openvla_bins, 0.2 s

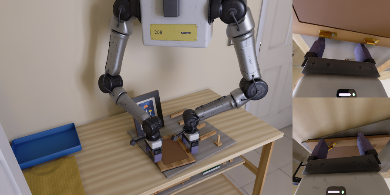R 37 285 1176, 5 88 47, -40 -41 82, 83. L 232 257 1233, 7 88 47, -31 -43 85, 84. Base. Camera 854, -7 -88 -47

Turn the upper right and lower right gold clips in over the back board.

142 125 132 127 134 132 225 128 128 128 128 128 128 226 128 128 128
